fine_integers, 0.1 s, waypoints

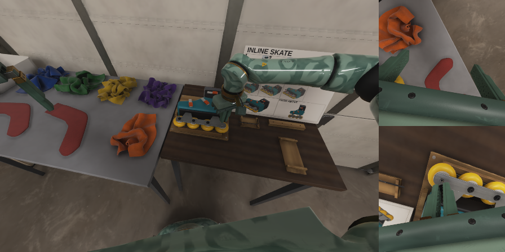R 487 -207 900, 0 -1 -100, -21 98 -1, 6. L 398 320 1108, 0 0 -100, -45 89 0, 110. Base. Camera 159 -12 1317, 60 -10 -80, -16 -99 0
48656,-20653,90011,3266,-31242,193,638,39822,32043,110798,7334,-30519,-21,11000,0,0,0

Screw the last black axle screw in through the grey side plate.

48687,-20456,90011,3238,-31283,123,35,39866,32036,110778,7299,-30512,-27,11000,-10,22,-6
